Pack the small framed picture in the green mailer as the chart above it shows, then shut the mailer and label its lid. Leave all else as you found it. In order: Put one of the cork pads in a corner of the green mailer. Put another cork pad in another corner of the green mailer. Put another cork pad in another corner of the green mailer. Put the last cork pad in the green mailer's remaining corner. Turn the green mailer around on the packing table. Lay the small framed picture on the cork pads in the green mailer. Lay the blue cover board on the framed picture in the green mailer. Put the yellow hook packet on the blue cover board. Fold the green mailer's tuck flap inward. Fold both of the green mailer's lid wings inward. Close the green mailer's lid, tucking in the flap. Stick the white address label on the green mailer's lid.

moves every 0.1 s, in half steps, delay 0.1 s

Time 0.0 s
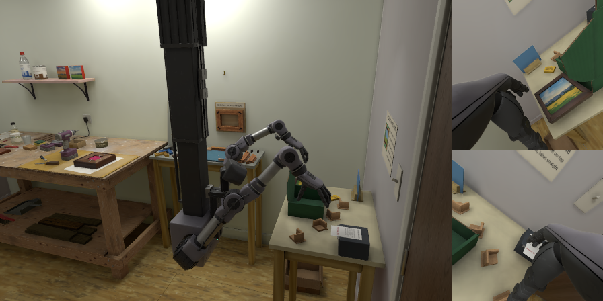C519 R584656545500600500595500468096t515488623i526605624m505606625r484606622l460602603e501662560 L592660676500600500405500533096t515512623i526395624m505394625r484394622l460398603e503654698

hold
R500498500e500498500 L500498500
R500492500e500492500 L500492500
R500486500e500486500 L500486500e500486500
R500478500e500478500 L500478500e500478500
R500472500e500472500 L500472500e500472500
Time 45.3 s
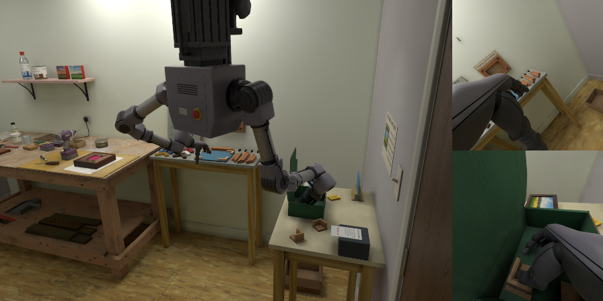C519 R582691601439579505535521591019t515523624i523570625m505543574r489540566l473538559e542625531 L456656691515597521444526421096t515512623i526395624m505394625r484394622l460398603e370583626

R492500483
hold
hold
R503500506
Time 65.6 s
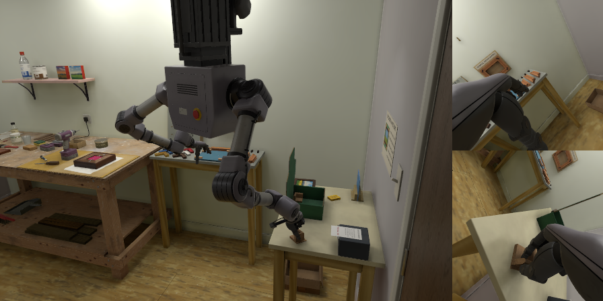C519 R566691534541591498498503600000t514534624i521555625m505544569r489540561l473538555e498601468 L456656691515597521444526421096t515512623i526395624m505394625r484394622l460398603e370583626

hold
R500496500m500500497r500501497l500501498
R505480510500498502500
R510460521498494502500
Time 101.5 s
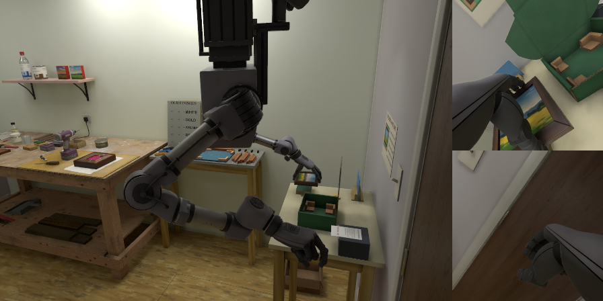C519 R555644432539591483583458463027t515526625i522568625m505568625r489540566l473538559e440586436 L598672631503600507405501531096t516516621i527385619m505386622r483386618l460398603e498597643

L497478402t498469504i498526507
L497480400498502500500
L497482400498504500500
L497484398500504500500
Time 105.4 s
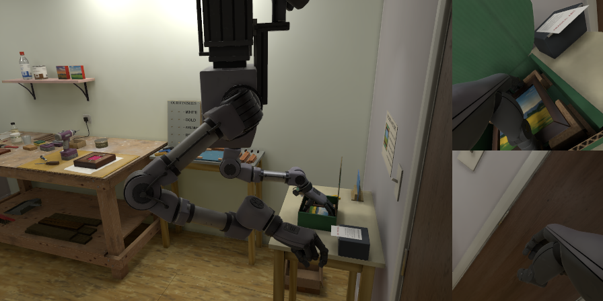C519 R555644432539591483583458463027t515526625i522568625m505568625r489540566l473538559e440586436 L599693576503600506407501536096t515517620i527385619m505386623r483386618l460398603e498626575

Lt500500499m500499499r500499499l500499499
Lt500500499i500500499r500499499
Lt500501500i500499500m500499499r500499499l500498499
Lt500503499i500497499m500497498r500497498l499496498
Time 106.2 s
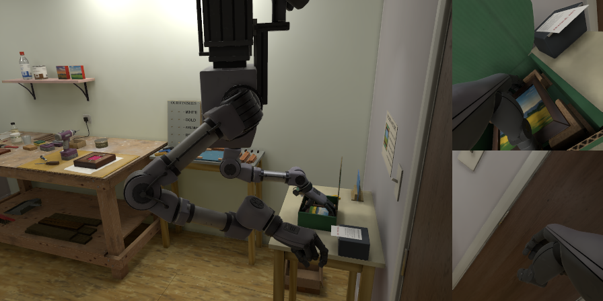C519 R555644432539591483583458463027t515526625i522568625m505568625r489540566l473538559e440586436 L599693576503600506407500536096t515522618i528380616m505382619r483381615l459393600e498626575

Li500502502l500498499
hold
Lt500503499m500497499
Lm500496499
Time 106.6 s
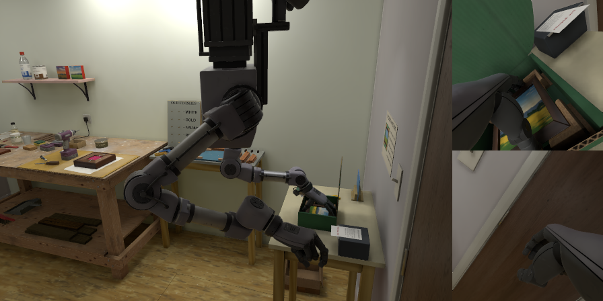C519 R555644432539591483583458463027t515526625i522568625m505568625r489540566l473538559e440586436 L599693576503600506407500536096t515522618i527381617m505383618r483382615l459392599e498626575

L500498500t500503498i500501500
L500486500t500504498
L498472500i500501500m500496498
L500456500
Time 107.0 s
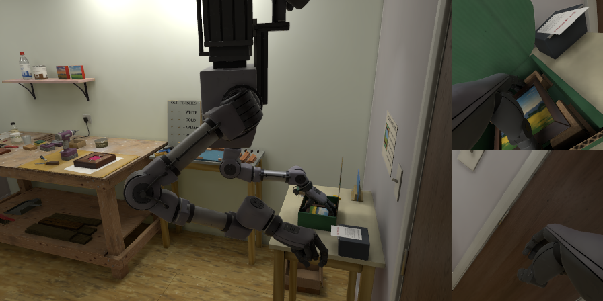C519 R555644432539591483583458463027t515526625i522568625m505568625r489540566l473538559e440586436 L599691576503600506407500536096t516522618i527382617m505382619r483382615l459392599e498626575

L500444500
L498424500t499504498
L492410503t499505498m500496499
L477408509
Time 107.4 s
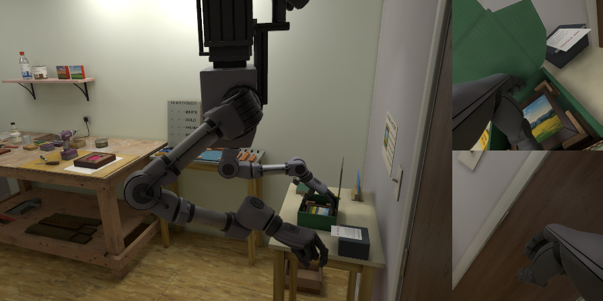C519 R555644432539591483583458463027t515526625i522568625m505568625r489540566l473538559e440586436 L599678576503600506407501536096t515524617i527383617m505379617r483382615l459392599e496626574

L463414514t500499500m500501501l499498498
L471446511m500504501r500501500l499496497
L488480505m500504501
hold
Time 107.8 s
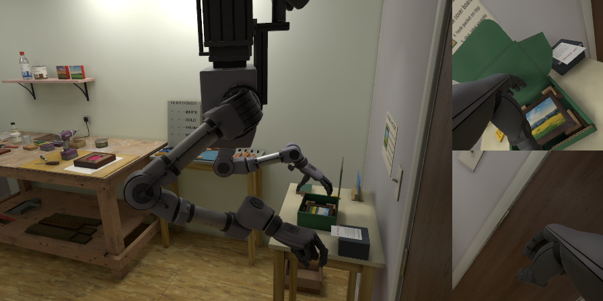C519 R555644432539591483583458463027t515526625i522568625m505568625r489540566l473538559e440586436 L593663578503600506407501536096t515524617i527383617m505380618r483382615l458389597e491624575

Lm500502501
hold
Lm500501500
Li500501501
Lt500498502i500504503m500501501r501508502l500501501
Lt500494503i499507505m500505503r504542501l505521510
Lt500490505i499511506m500509505r506570477l512557504
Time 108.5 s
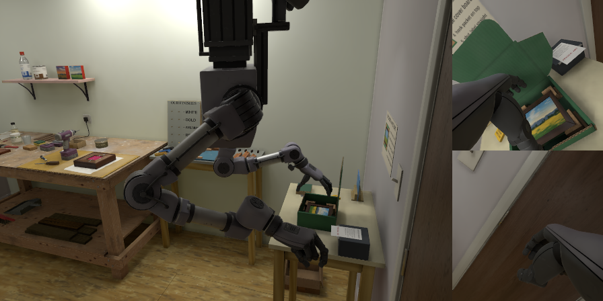C519 R555644432539591483583458463027t515526625i522568625m505568625r489540566l473538559e440586436 L593663578503600506407500536096t515523618i527384618m505383619r483385616l458388596e491624576

Lt500491504i499508504m500509505r505560456l514570473
Lr502531454l509547454
Lm500503502r500508477l502515465
Ll500501487
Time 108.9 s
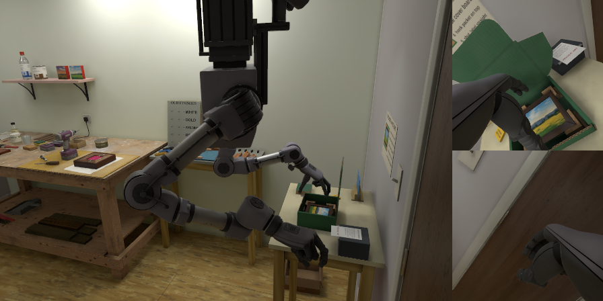C519 R555644432539591483583458463027t515526625i522568625m505568625r489540566l473538559e440586436 L593663578503600506407500536096t515513623i526394624m505392624r489458577l473462576e491624576

Lr500500496l500500495
Lr500500496
hold
hold
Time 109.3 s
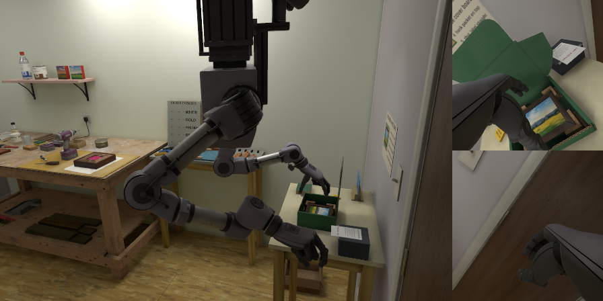C519 R555644432539591483583458463027t515526625i522568625m505568625r489540566l473538559e440586436 L593663578503600506407500536096t515512623i526394624m505394625r489460567l473463560e491624576

hold
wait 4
L510494519504500496500t500493501i499507501m500503500
L521488542507502491500t500489501i499511501m500506500
L534494569509502489500t500487501i499512501m500509500
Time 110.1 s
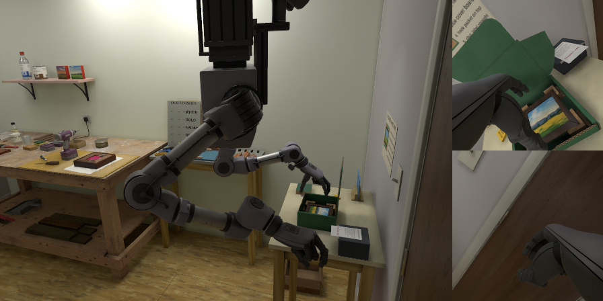C519 R555643432539591483583458463027t515526625i522568625m505568625r489540566l473538559e440586436 L594662581505600508407502536096t515508624i525399625m505395625r489460566l473463560e491625578

L543504586509502487500t500489500i499511500m500510500
L550508593507502489500t500489500i499510500m500511500
L555506597505502493500t500489500i499510500m500511500
L562500594500498500500t499489500i499510500m500511500
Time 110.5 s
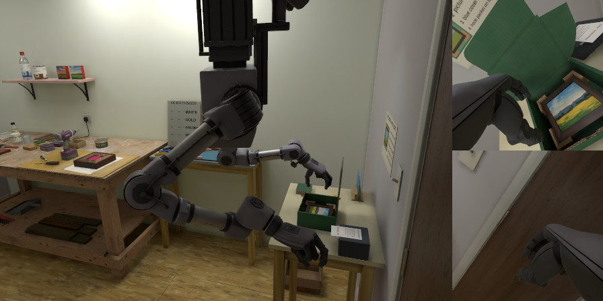C519 R555644432539591483583458463027t515526625i522568625m505568625r489540566l473538559e440585436 L604663599512598513408506538067t516493624i524414625m505409625r489460566l473463560e495622602

L568492587493496509500t499489500i499511500m500510500
L577482580486494518500t500489500i499511500m500510500
L586476571480494524500t500491500i499510500m500511500
L597474558478496522500t500497500i500505500m500511500
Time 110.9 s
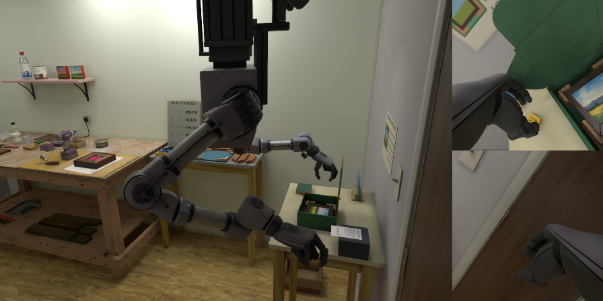C519 R555644432539591483583458463027t515526625i522568625m505568625r489540566l473538559e440585436 L619661617503600507406501535040t515479624i523427625m505422625r489460566l473463560e511615624

L605476541479500514500t500498500i500503500m500505500
L605482527483502506500t500497500m500504500
L609484521486504501500t501492498i500505499m500503498r500500499l500500499
L605482521494502497500t501500500i500501500m500502500l500499500
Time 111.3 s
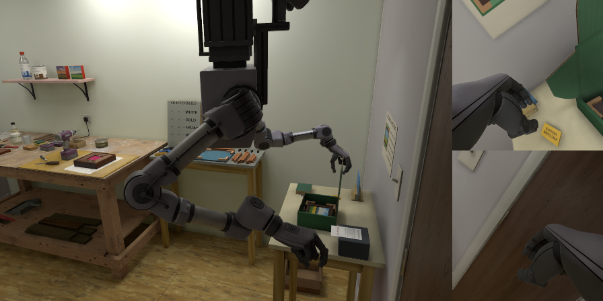C519 R555643432539591483583458463027t515526625i522568625m505568625r489540566l473538559e440586436 L641657625494599492406497535029t515475624i522432625m505431625r489460566l473463560e539610625

L605476523501500494500t500498500i500501500m500501500l500499500
L596474528511498491500t501489498i500505499m500506499r500500498l500500499
L582482529517494490500t499501500i500499500m500500501r500500501l500501500
L557510526515494494500m500499501r500500501
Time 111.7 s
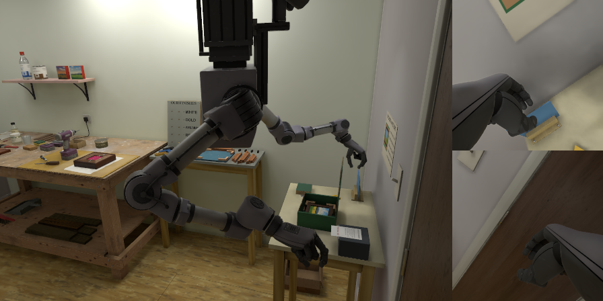C519 R555644432539591483583458463027t515526625i522568625m505568625r489540566l473538559e440586436 L662652630498600493407500535017t516468623i522436624m505435624r489460565l473462559e563602617

L532536517512494497500m500497501l500500501
L511532507
L502514502
L500504502
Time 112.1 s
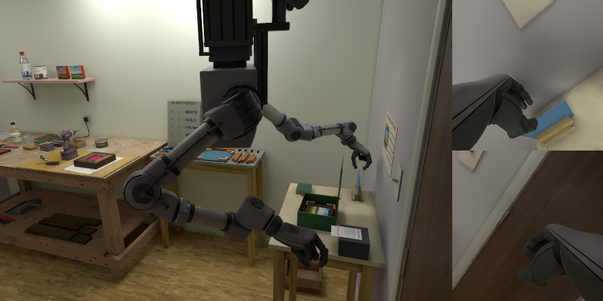C519 R555644432539591483583458463027t515526625i522568625m505568625r489540566l473538559e440586436 L668656633500600499405500532027t515474624i522433625m505432626r489460566l473462560e573596612

hold
L498504500
L500510500
L500522500
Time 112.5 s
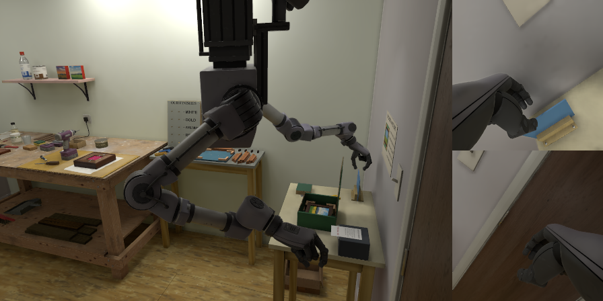C519 R555644432539591483583458463027t515526625i522568625m505568625r489540566l473538559e440586436 L668657633500600500405500532027t515474624i522433625m505432626r489460566l473462560e573597612

L500532500
L500538500
L500536500
L500534500
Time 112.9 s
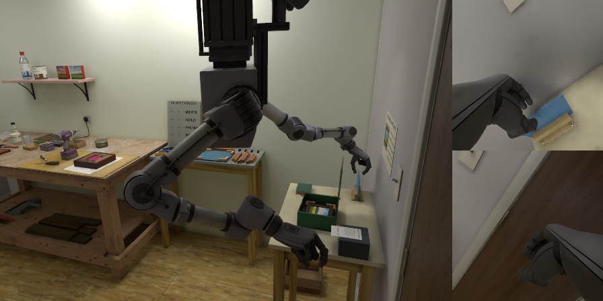C519 R555644432539591483583458463027t515526625i522568625m505568625r489540566l473538559e440586436 L668664633500600500405500532027t515474624i522433625m505432626r489460566l473462560e575595610

L500526502
L500518502
L500510500
hold
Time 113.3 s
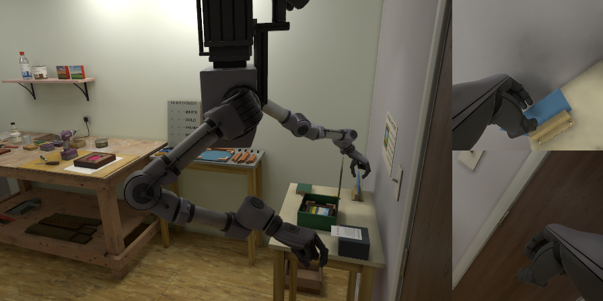C519 R555644432539591483583458463027t515526625i522568625m505568625r489540566l473538559e440586436 L668669633500600500405500532027t515474624i522433625m505432626r489460566l473462560e580590609

hold
Lt500499501i500501501m500502500
L500500500t500496500i500504500m500506499
Lt500495500i500505500m500506500
Lt500495500i499506500m500505500
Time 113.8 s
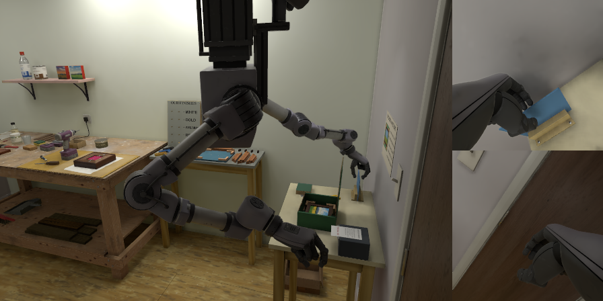C519 R555644432539591483583458463027t515526625i522568625m505568625r489540566l473538559e440586436 L668669633500600500405500532022t515472624i522435625m505436625r489460566l473462560e580589608

Lt500496500i500505500m500505500
Lt500496500i499506500m500505500
Lt500496500i499506500m500505500
Lt500496500i499506500m500505500
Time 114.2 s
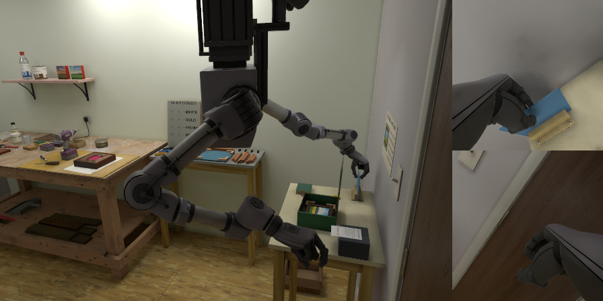C519 R555644432539591483583458463027t515526625i522568625m505568625r489540566l473538559e440586436 L668669633500600500405500532010t515467624i521442626m505442625r489460566l473462560e581589608

Lt500496500i499506500m500505500
Lt500495500m500505500
Lt500495500i500503499
Lt501496499i500504499m500502499
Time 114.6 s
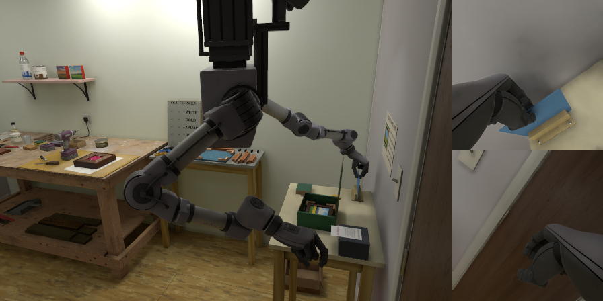C519 R555644432539591483583458463027t515526625i522568625m505568625r489540566l473538559e440586436 L668669633500600500405500532001t515463625i521448626m505448626r489460566l473462560e581589608

L500500500t502488495i499508497m500505496r500500498l500500498
Lt502481491i499512495m500509494r500500497
Lt502479491m500510495r500500497l500500497
L500498500i499511495r500500497
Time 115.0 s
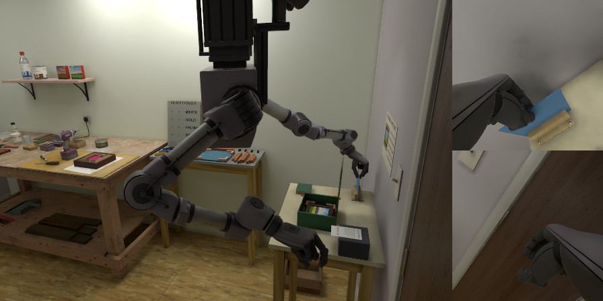C519 R555644432539591483583458463027t515526625i522568625m505568625r489540566l473538559e440586436 L668669633500600500405500532000t515462624i521449625m505449624r489460564l473462558e581589608

L500492500t503480492r500500497l500500498
L500484500r500500497l500500498
L500472500t503479492r500500497l500500498
L500464500
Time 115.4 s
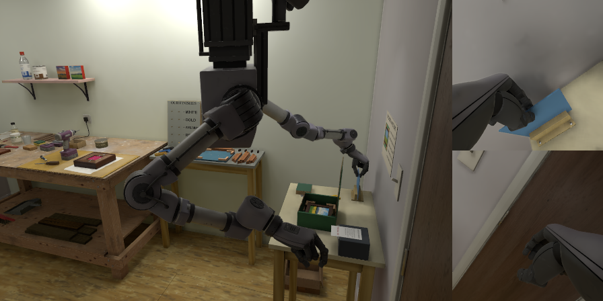C519 R555644432539591483583458463027t515526625i522568625m505568625r489540566l473538559e440586436 L668667633500600500405500532000t514462624i521449625m505449625r489460560l473462555e579592609

L500458502r500499497l500499498
L500454502
L498446500
L496438498500500502500i499512495r500499499l500499498
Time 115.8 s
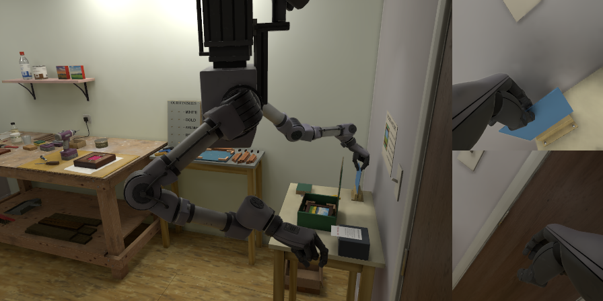C519 R555644432539591483583458463027t515526625i522568625m505568625r489540566l473538559e440586436 L668657633500600500405500532000t515461624i521449625m505449625r488459557l473461553e574596611

L491422495500500504500
L489406493501500506500
L481396490503500508500
L474394487503498510500
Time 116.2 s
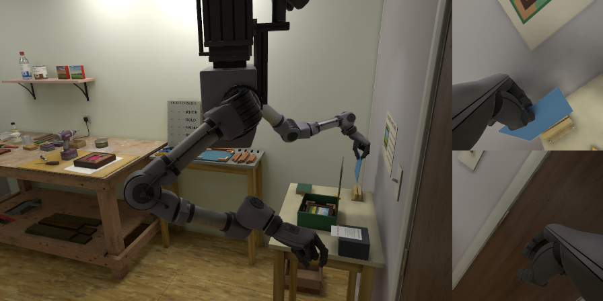C519 R555644432539591483583458463027t515526625i522568625m505568625r489540566l473538559e440586436 L666640632497600501405497532000t515461624i521449626m505449625r488458556l472461551e570598615

L468398483501498510500
L464398480499498510500
L459404476499498510500
L453406471497500508500
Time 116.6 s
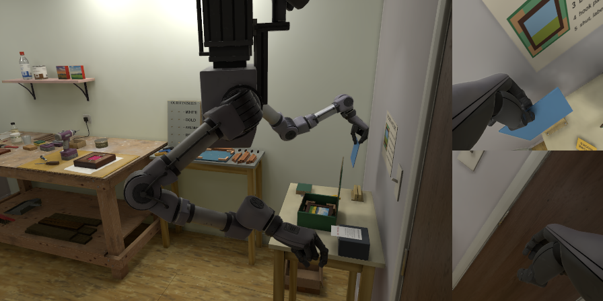C519 R555644432539591483583458463027t515526625i522568625m505568625r489540566l473538559e440586436 L658618628491600502405491530000t515461624i521449626m505449625r488458556l472461551e568597618

L448414463494500505500
L441420460494498501500
L435430453491498495500
L428440447487500491500
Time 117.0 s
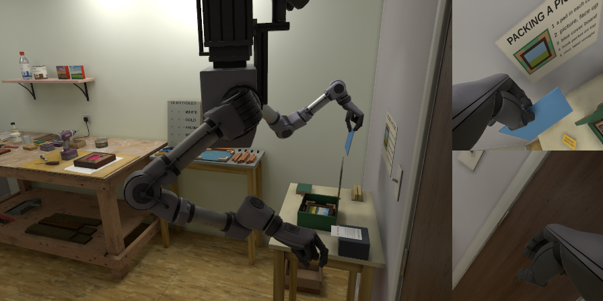C519 R555644432539591483583458463027t515526625i522568625m505568625r489540566l473538559e440586436 L647600620490600500405491529000t515461624i521449626m505449625r488458556l472461551e564596624

L421456442485500488500
L419476436482498486500
L423510434485498488500
L427538435487500491500
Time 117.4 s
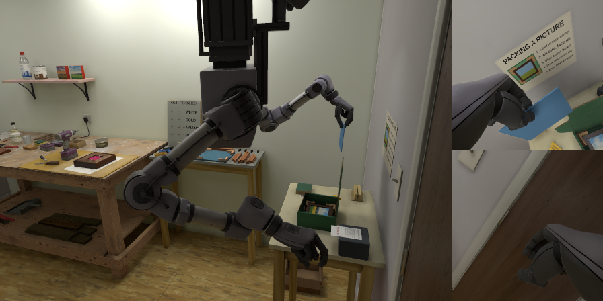C519 R555644432539591483583458463027t515526625i522568625m505568625r489540566l473538559e440586436 L631592608500600491404503528000t515461624i521449626m505449625r488458556l472461551e547592641

L440566444489500495500
L451582457494500497500
L454594461497500492500
L452596461500502484500
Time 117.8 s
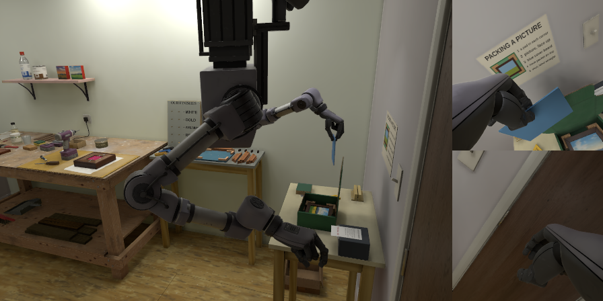C519 R555644432539591483583458463027t515526625i522568625m505568625r489540566l473538559e440586436 L618607597504599486404508528000t515461624i521449626m505449625r488458556l472461551e528591648

L447594459499504476500
L446588462499506470500
L442590462498506466500
L444588464498506466500
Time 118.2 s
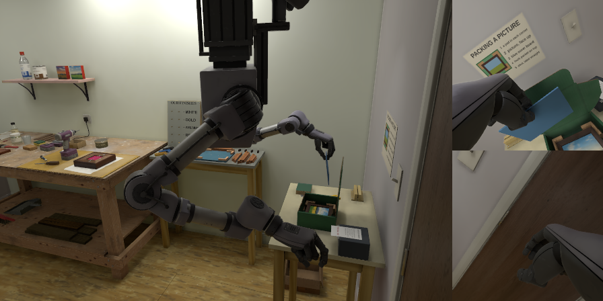C519 R555644432539591483583458463027t515526625i522568625m505568625r489540566l473538559e440586436 L608626588523596485409526531000t515461624i521449626m505449625r488458556l472461551e505609632

L453586471499504470500
L464584480497502474500
L478576486496502482500
L489564493499502490500
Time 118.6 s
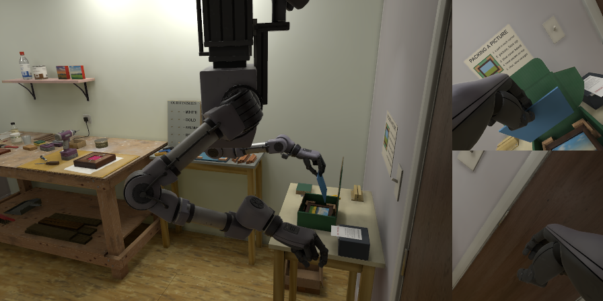C519 R555644432539591483583458463027t515526625i522568625m505568625r489540566l473538559e440586436 L599644582541589483417545532000t515461624i521449626m505449625r488458556l472461551e480614610

L498536498
hold
L500500500
hold
